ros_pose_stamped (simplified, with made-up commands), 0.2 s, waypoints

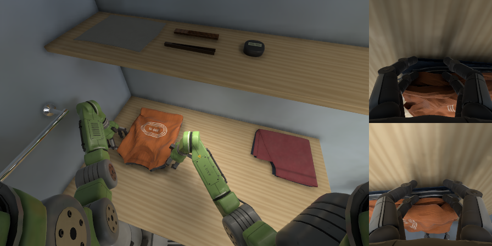R 424 59 42, 14 34 -93, -93 37 0, 51, tips 18 -34 146, 18 33 147, -18 34 146, -18 -34 146. L 513 347 47, -6 -23 -97, 97 -26 0, 52, tips 19 34 147, 18 -34 147, -18 -34 147, -18 34 147. Base. Head 0 54. Camera 106 2 795, 58 0 -81, 0 -100 0
right_pose: {position: {x: 0.4245, y: 0.0593, z: 0.0419}, orientation: {x: -0.551, y: 0.813, z: 0.105, w: 0.158}}
right_gripper: {position: 0.0513}
right_thumb: {thumb_x: 0.0183, thumb_y: -0.0339, thumb_z: 0.1465}
right_index: {index_x: 0.0184, index_y: 0.0334, index_z: 0.1466}
right_middle: {middle_x: -0.0184, middle_y: 0.0341, middle_z: 0.1465}
right_ring: {ring_x: -0.0184, ring_y: -0.0338, ring_z: 0.1464}
left_pose: {position: {x: 0.5133, y: 0.3467, z: 0.0468}, orientation: {x: 0.787, y: 0.605, z: -0.093, w: 0.071}}
left_gripper: {position: 0.0517}
left_thumb: {thumb_x: 0.0185, thumb_y: 0.0337, thumb_z: 0.1466}
left_index: {index_x: 0.0184, index_y: -0.0340, index_z: 0.1465}
left_middle: {middle_x: -0.0184, middle_y: -0.0340, middle_z: 0.1466}
left_ring: {ring_x: -0.0184, ring_y: 0.0344, ring_z: 0.1472}
base: {forward: 0.0000, left: 0.0000, turn_left: 0.000}
head: {pan: -0.001, tilt: 0.950}

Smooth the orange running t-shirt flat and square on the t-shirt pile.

right_pose: {position: {x: 0.4235, y: 0.0544, z: 0.0424}, orientation: {x: -0.551, y: 0.813, z: 0.105, w: 0.158}}
right_gripper: {position: 0.0512}
right_thumb: {thumb_x: 0.0183, thumb_y: -0.0337, thumb_z: 0.1465}
right_index: {index_x: 0.0184, index_y: 0.0338, index_z: 0.1467}
right_middle: {middle_x: -0.0184, middle_y: 0.0338, middle_z: 0.1466}
right_ring: {ring_x: -0.0184, ring_y: -0.0345, ring_z: 0.1465}
left_pose: {position: {x: 0.5153, y: 0.3526, z: 0.0476}, orientation: {x: 0.789, y: 0.607, z: -0.076, w: 0.059}}
left_gripper: {position: 0.0521}
left_thumb: {thumb_x: 0.0185, thumb_y: 0.0339, thumb_z: 0.1466}
left_index: {index_x: 0.0184, index_y: -0.0343, index_z: 0.1466}
left_middle: {middle_x: -0.0184, middle_y: -0.0343, middle_z: 0.1467}
left_ring: {ring_x: -0.0184, ring_y: 0.0347, ring_z: 0.1474}
base: {forward: 0.0002, left: -0.0001, turn_left: 0.000}
